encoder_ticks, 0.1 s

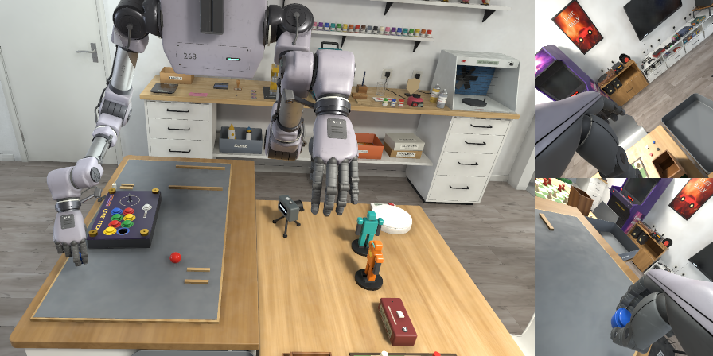R joints -20 20 99 37 -44 -29, 345 -342 952, 1 0 -100, 92 39 1, 23, tips 14 26 125, 22 63 126, 5 64 125, -11 40 62, -27 37 56. L joints 40 -3 105 -3 -108 -1, 590 256 1363, 0 0 -100, -100 0 0, 96, tips 15 12 123, 26 -105 124, 5 -106 125, -16 -106 122, -40 -102 103. Torso joints 747. Base. Camera 1205 138 1723, -87 3 -48, 0 100 7
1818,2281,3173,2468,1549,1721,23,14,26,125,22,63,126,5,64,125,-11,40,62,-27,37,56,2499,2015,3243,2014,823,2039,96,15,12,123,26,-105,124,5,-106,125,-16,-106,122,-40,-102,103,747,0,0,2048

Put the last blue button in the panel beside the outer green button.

1724,2315,3286,2525,1529,1660,8,16,40,122,21,55,123,5,60,123,-11,40,59,-27,37,55,2498,2015,3244,2013,823,2039,96,15,12,123,26,-105,124,5,-106,125,-16,-106,122,-40,-102,103,747,0,0,2048
